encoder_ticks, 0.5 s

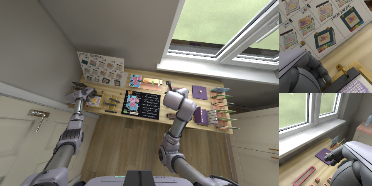R joints 4 -11 138 138 102 -118, 455 -232 1152, 42 8 -90, 18 -98 0, 96, tips 15 -12 123, 26 105 124, 5 106 125, -16 106 122, -40 102 103. L joints 19 23 57 45 -47 -36, 538 449 861, -1 -3 -100, -98 22 0, 24, tips 15 -27 124, 22 -66 125, 5 -65 125, -12 -42 56, -27 -39 52. Torso joints 715. Base. Camera 216 0 1722, 37 0 -93, 1 -100 0
2088,1928,3613,3617,3204,706,96,15,-12,123,26,105,124,5,106,125,-16,106,122,-40,102,103,2263,2315,2697,2563,1513,1640,24,15,-27,124,22,-66,125,5,-65,125,-12,-42,56,-27,-39,52,715,0,0,2048

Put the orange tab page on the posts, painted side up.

2088,1930,3613,3618,3205,706,96,15,-12,123,26,105,124,5,106,125,-16,106,122,-40,102,103,2215,2335,2857,2477,1452,1748,17,15,-32,124,22,-62,125,5,-62,125,-11,-40,67,-27,-37,59,715,0,0,2048
